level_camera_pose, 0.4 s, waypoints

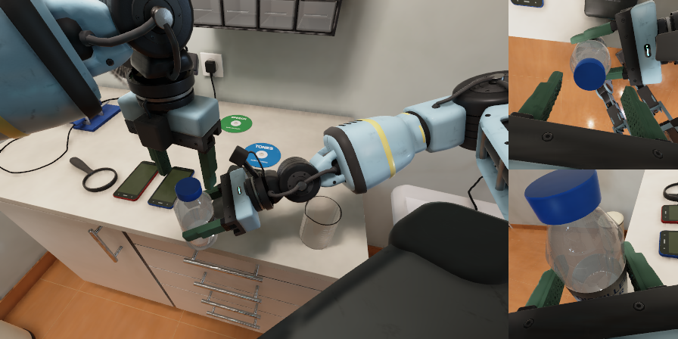R -117 369 261, -93 33 -17, -18 0 98, 62. L -103 251 259, -1 100 -1, 93 0 -36, 70. Camera 472, 0 69 73, 100 0 0
R471592315407533483482500598062 L474563315499600499593500464070

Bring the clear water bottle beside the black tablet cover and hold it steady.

R471592315407533483482500598055 L474567315499600500593501464058
